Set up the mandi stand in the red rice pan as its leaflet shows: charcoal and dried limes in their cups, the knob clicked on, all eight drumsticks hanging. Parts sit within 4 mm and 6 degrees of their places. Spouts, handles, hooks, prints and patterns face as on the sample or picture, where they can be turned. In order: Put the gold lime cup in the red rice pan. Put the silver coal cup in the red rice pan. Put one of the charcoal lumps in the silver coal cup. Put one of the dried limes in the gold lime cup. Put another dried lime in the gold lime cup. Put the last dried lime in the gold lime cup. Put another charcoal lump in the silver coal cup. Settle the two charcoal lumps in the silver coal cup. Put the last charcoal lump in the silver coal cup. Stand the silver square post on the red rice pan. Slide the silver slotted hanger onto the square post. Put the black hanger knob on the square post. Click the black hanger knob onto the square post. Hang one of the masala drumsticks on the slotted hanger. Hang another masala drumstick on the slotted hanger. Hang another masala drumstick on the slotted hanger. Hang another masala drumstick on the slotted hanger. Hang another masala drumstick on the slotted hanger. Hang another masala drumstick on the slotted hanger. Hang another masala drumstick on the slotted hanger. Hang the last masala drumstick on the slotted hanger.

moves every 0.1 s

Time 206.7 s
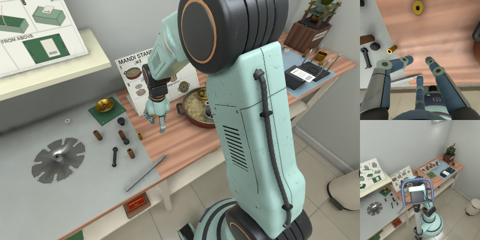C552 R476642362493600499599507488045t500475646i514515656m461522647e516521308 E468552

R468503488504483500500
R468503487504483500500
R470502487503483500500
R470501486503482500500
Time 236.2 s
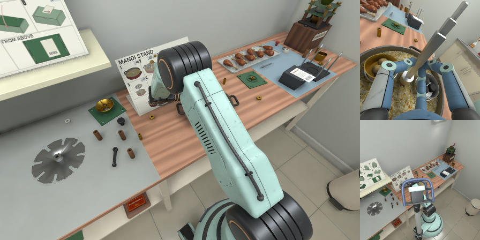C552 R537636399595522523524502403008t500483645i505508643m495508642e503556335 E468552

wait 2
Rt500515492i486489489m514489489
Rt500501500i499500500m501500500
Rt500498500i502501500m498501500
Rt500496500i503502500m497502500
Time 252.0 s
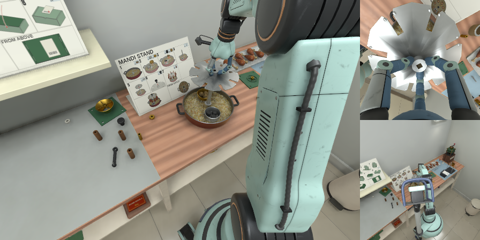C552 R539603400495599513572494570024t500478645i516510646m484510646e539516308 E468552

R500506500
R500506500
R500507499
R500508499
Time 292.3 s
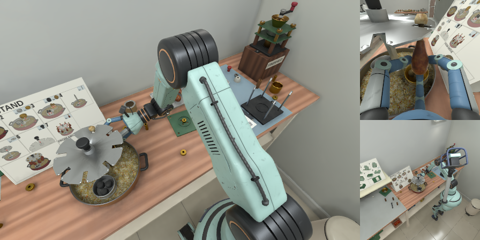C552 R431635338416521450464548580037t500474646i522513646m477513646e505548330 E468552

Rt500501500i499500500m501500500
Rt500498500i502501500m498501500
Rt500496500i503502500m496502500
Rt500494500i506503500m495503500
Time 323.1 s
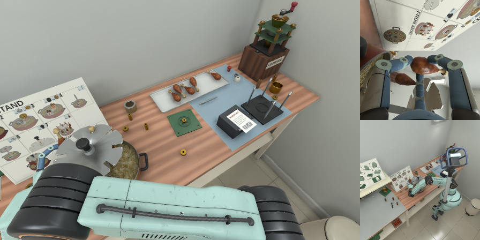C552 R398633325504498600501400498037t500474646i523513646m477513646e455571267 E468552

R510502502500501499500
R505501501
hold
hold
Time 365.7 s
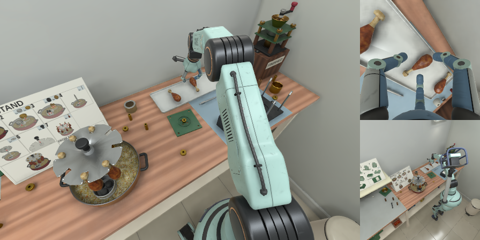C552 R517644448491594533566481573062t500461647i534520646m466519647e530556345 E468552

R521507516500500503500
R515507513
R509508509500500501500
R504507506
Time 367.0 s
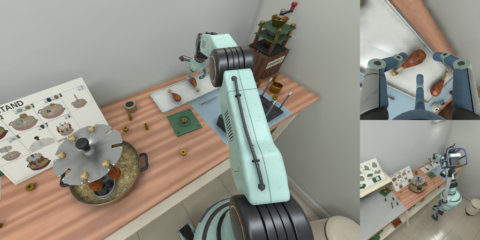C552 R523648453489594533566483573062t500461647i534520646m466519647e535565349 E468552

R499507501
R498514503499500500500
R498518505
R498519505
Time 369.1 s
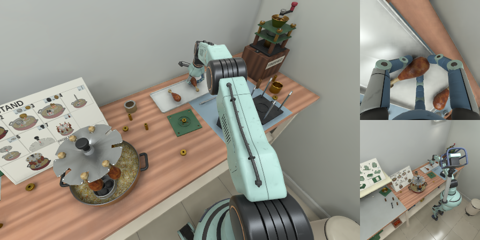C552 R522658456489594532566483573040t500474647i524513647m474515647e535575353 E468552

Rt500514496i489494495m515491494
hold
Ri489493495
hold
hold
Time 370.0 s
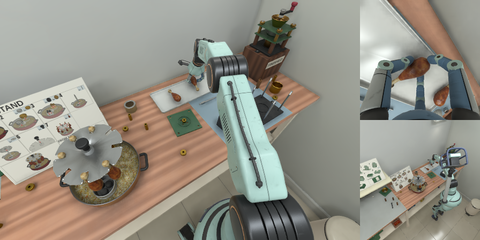C552 R522655454489595530567485572036t500477647i522513646m476515646e534573352 E468552

R491483477491503501500
R487484467487504501500i488494495m513490494
R483486461485505501500t500513495i486493494m515489494
R481488458483506501500t500514494i484492493m516488493
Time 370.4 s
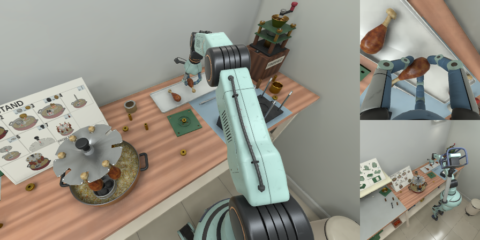C552 R515648438488599512572500569036t500477647i522513646m475515646e532564348 E468552

R481490456482507501500t500515494m518488492
R482491456483507501500
R481491455483506501500i485491493
R481491455482506501500
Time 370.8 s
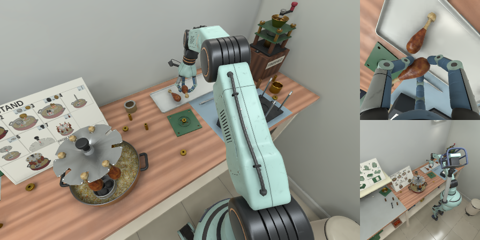C552 R507644419487598489579517559036t500477647i521513646m475515646e528556345 E468552

R480491454482506501500
R479491454483506501500
R479492454483506501500
R479493454483506502500
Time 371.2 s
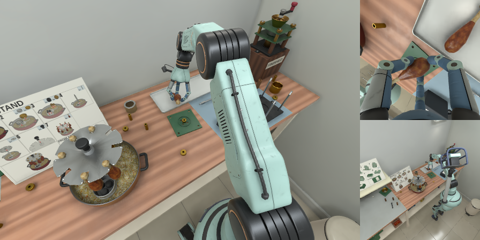C552 R498640398483593466583532545036t500477647i521513646m475515646e525551341 E468552

R479494455483506502500
R478494455483506501500
R478495455484506501500
R479495454483506501500
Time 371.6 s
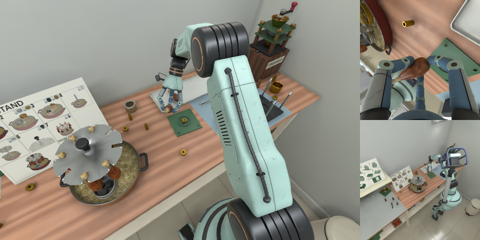C552 R488638378477582447586543528036t500477647i522513646m475515646e522546337 E468552

R479496454483506501500
R478497455483507501500
R479497455482507501500
R480496456482506501500
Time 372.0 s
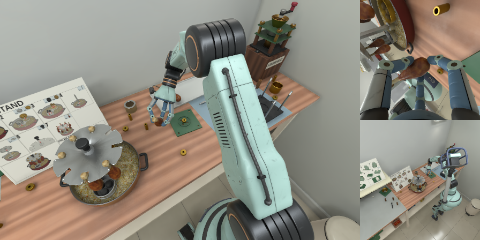C552 R478636357470566431587548508036t500477647i522513646m475515646e518544334 E468552

R481496457483506501500
R482497458483507501500
R483497460484506501500
R485497464486505501500
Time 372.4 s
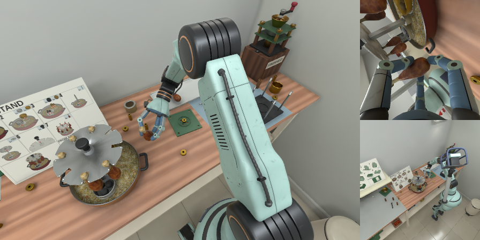C552 R470634339462547420586549488036t500477647i522513646m476515646e515543332 E468552

R486498469488505501500
R487499473489504501500
R488500477491503501500
R489501483494503500500
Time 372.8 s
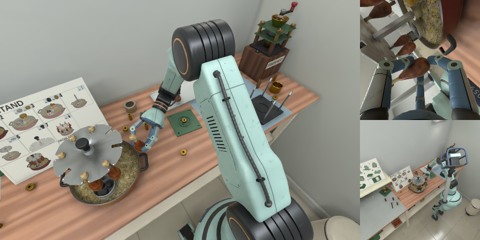C552 R464633328457535417585548476036t500477647i522513646m476515646e512543331 E468552

R492501489497502500500
R494502493498501500500
R497501497
hold
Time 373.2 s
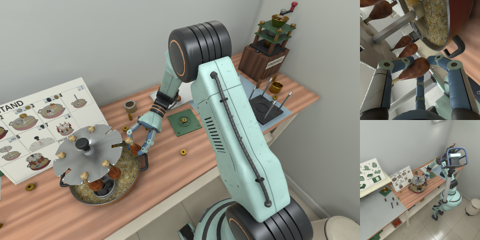C552 R462634325456532416584547474036t500477647i522513646m476515646e510544330 E468552

hold
R500500500
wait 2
R495500498500500502500
R491500496500500503500
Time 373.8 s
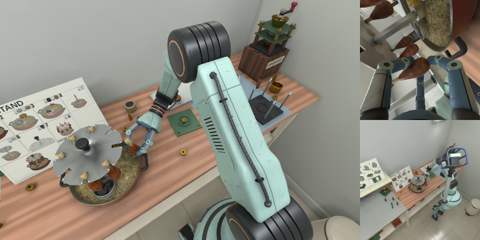C552 R460634324455532416583549474036t500477647i522513646m476515646e510544330 E468552

R488500495
R487500496500500501500
R486500496
R487500496
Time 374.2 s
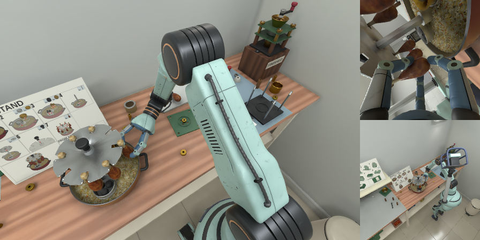C552 R454634322455531416583550474036t500477647i522513646m476515646e507545329 E468552

R489501496
R492502497
R494503497
R496504498
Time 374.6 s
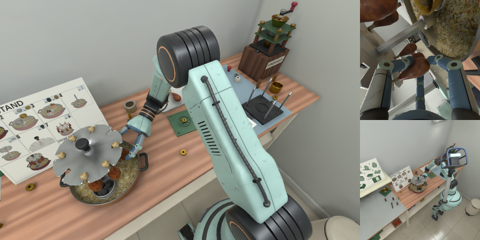C552 R451635321455531416583550474036t500477647i522513646m476515646e505545329 E468552

R497504499
R499504501
R500502502
hold
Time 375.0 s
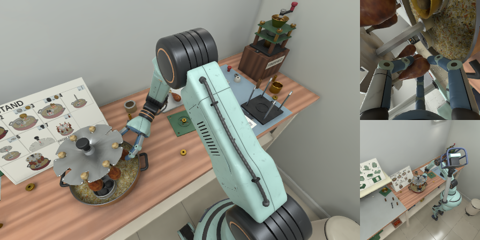C552 R450636321455531416583550474035t500477647i522513646m476515646e504547329 E468552

R500500500
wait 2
Rt499511496i488493495m513490495
Rt500504499i496498499m505497499
Rt500499500i501500500m499501500
Rt500497500i503501500m498502500
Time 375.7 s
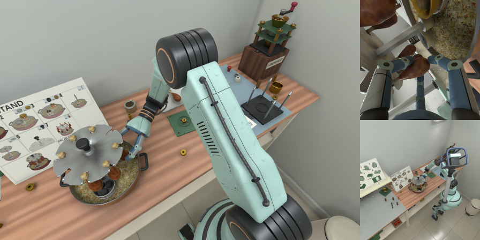C552 R450636321455531416583550474039t500475647i523514646m474516647e504547329 E468552

Rt500495500i504502500m496502500
Rt500489499i508504500m493503499
hold
Rt500495500i503501501m499500500
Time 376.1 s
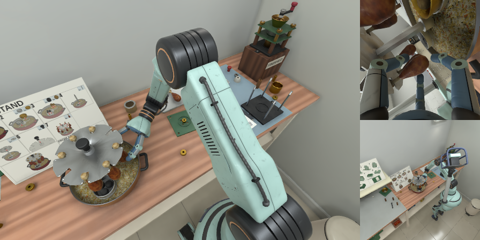C552 R450636321455531416583550474056t500465646i530518646m468519646e504547329 E468552

hold
hold
Rm501499500
hold
hold
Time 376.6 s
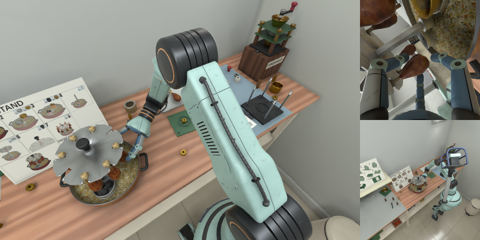C552 R450636321455531416583550474053t500465647i530517647m470518647e504547329 E468552

R503497506t500496500i504503500m496502500
R506493512
R510486519t500496500
R512481524500499501500
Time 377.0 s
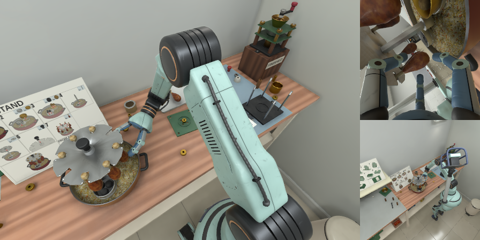C552 R453633326455531416583550474061t500462647i533519647m466520647e507546330 E468552

R509487522501495502500
R504497517503492503500
R501505515505489505500
R500510515507486506500
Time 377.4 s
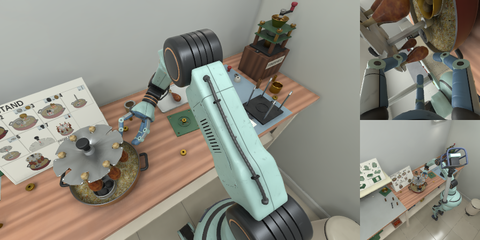C552 R456630335463533413583554485063t500461647i533520647m466520647e507549333 E468552

R500513515507485507500
R499513513507485507500
R499513514508485506500
R499513514508485506500
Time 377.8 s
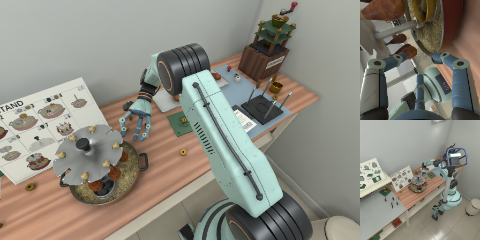C552 R456636341480541411577562511063t500461647i533520647m466520647e502559336 E468552

R499512514507485506500
R500512514508485506500
R500512515508486506500
R500511516509485506500
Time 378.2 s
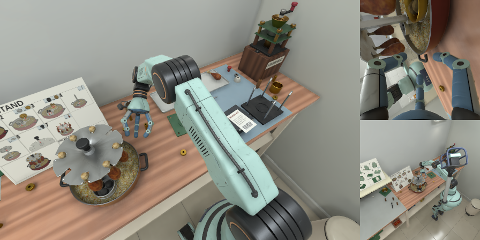C552 R457642348496550413566566535063t500461647i533520647m466520647e498567337 E468552

R501510517509485506500
R502508517509485506500
R503507519509485505500
R503506519509485505500
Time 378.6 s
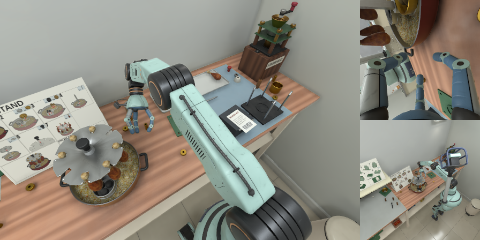C552 R458646356510562422550565558063t500461647i533520647m466520647e495573338 E468552

R503504520509486505500
R504503521509486505500
R504502523509485505500
R505501524509485504500
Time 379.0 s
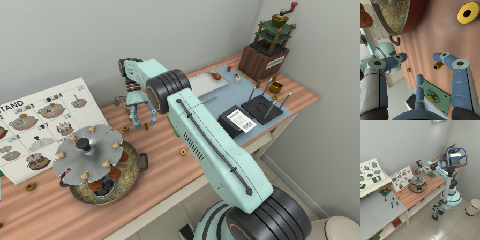C552 R460647366521573435530559575063t500461647i533520647m466520647e493577338 E468552

R505501525509485504500
R505500526510486505500
R505499526510486505500
R504499526511486504500
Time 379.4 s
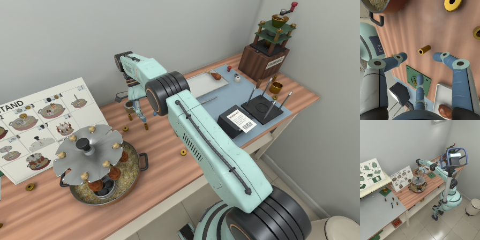C552 R463647378529582451508549587063t500461647i533520647m466520647e492578338 E468552

R500504525512486503500
R499508525511486503500
R511506528509486502500
R526499533506485500500
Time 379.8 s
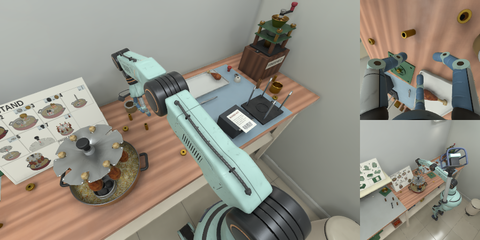C552 R466650390533590471487534593063t500461647i533520647m466520647e493577337 E468552

R533493536504485500500
R535492535504485500500
R532492532503486501500
R529493528502487501500
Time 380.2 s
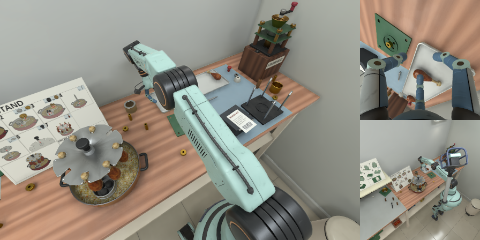C552 R480647405538591484466530589063t500461647i533520647m466520647e499575341 E468552

R527495525502489500500
R524497522502490500500
R520500517502492500500
R516502513502495500500
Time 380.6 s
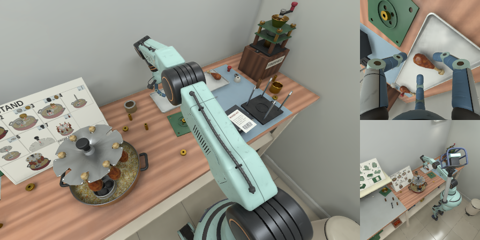C552 R491645415539592492453527584063t500461647i533520647m466520647e504573343 E468552

R511504508501497500500
R506505503500498500500
R502503501
hold
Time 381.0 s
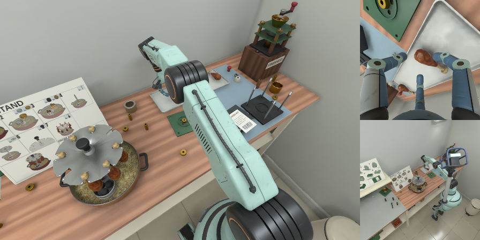C552 R495647418539592494450527582063t500461647i533520647m466520647e505573344 E468552

hold
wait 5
R503507501500501501500
R506513502
R507517502
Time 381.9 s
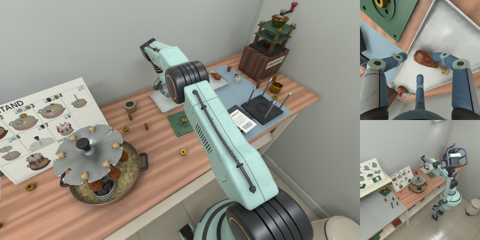C552 R496650418539592494451526583063t500461647i533520647m466520647e506574344 E468552

R507517500
R506514499
R504510499
R502506500
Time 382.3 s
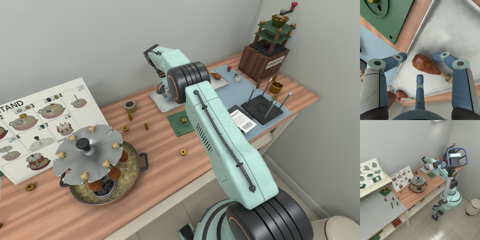C552 R498656418539592494450526583063t500461647i533520647m466520647e507575345 E468552

hold
hold
R500500500t500506500i495497500m504497500
R500501500
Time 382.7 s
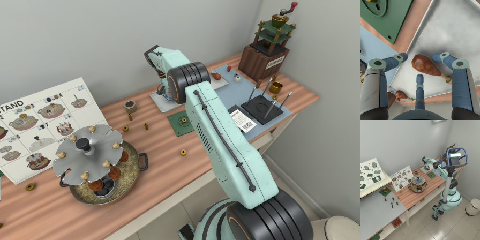C552 R498656418539592494450526583058t500464647i532519647m467519647e507575345 E468552

R500502500500501500500t500506500i495497500m504497500
R500502500t500506500i495497500m504498500
R500502500t500506500i495497500m504498500
R500502500t500506500i495497500m504498500
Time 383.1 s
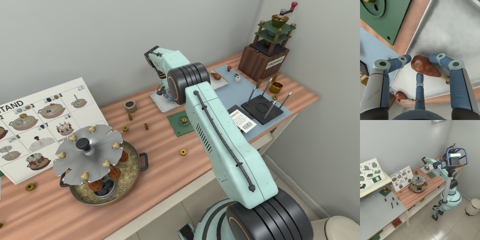C552 R499657418539592494451526583045t500471647i526515647m472516647e507576345 E468552

Rt500506500i495496500m504498500
Rt500506500i495496500m504498500
Rt500501499i498499499m501500500
Rt500506497i492496496m508496497
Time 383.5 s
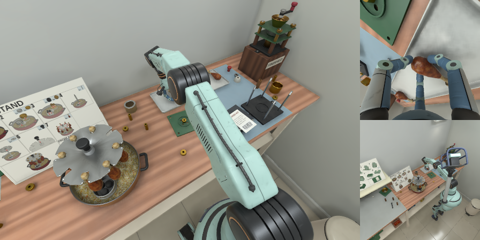C552 R498657418539592494451526583040t500474647i523514647m474515647e507576345 E468552

Rt500511495i485492493m514492494
Rt500515494i481489491m519489491
hold
R499497500t500513495
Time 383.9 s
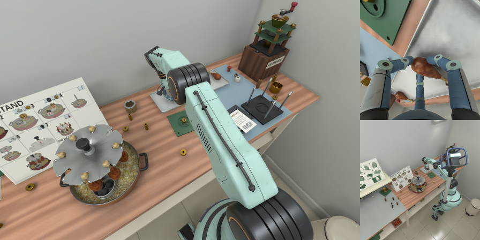C552 R499658418539592494451526583035t500477646i521513646m476514646e507576345 E468552

R498494499i483491492m517490493
R495489495501500500500
R490483489502501500500
R482478479504502500500
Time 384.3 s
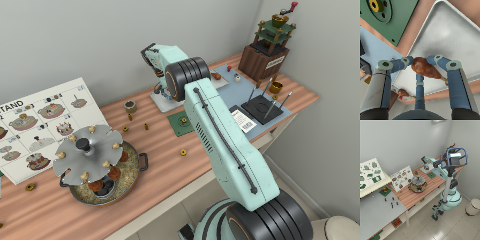C552 R496653415538592495452525584035t500477646i521513646m476514646e506570343 E468552

R476476472505503500500
R472475466506504500500
R472476463507505500500
R472475461507505501500
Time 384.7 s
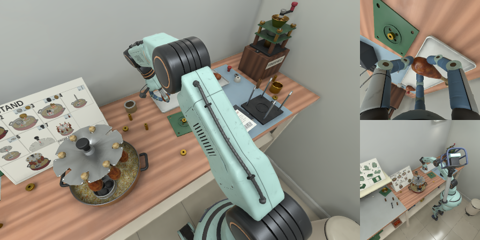C552 R483641399538592503457515589035t500477646i521513646m476514646e502552331 E468552

R472475461507505501500
R473475461508505501500
R474474461508505501500
R477472461508505501500
